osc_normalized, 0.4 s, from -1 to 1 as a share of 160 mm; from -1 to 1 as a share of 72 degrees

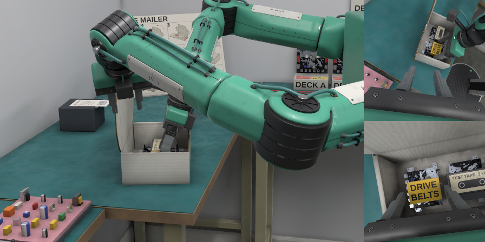R 608 -12 55, 34 -1 -94, -2 -100 1, 84. L 673 156 216, 0 -63 -77, -98 -14 11, 40. Base. Camera 549 1372 524, 1 -96 -27, -100 0 -2

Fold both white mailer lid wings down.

[0.003, -0.126, 0.338, -0.010, 0.015, 0.062, -0.44, 0.127, -0.032, -0.003, -0.061, -0.078, -0.094, 0.28, 0.000, 0.000, 0.000]
